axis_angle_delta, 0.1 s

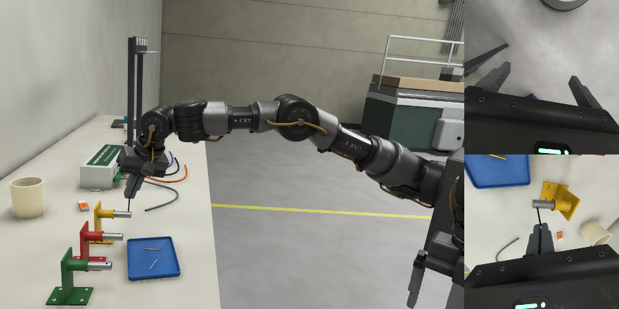R 582 -775 918, 11 -38 -92, 92 -32 24, 2. L 494 -71 917, 0 0 -100, 0 100 0, 110. Camera 1090 -66 1278, -76 -59 -27, -63 77 9

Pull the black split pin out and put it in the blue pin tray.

right position: -0.5 -0.4 1.1; gripper: 0.0
left position: 0.0 0.0 0.0
